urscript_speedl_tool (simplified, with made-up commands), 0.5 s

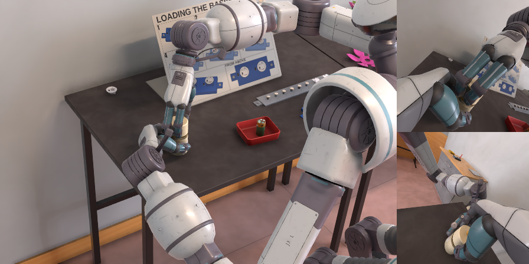R -9 1121 1482, 0 100 0, -33 0 -94, 50, tips 22 22 153, 29 92 154, 6 92 155. L -16 1178 1479, 67 49 56, 64 -1 -77, 47, tips 22 -26 153, 30 -92 155, 6 -94 155. Camera 1214, 2 61 79, 100 -4 0

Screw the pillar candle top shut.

right: speedl(in_tool([0.000, 0.002, 0.000, 0.00, 0.00, 0.60]), a=5)
right: rq_move(189)
right: set_thumb([0.004, 0.045, -0.010])
right: set_index([0.000, -0.027, -0.006])
right: set_middle([0.002, -0.013, -0.004])
left: speedl(in_tool([0.000, 0.000, 0.000, 0.00, 0.00, 0.00]), a=5)
left: rq_move(187)
left: set_thumb([0.000, 0.000, 0.000])
left: set_index([0.000, 0.000, 0.000])
left: set_middle([0.000, 0.000, 0.000])
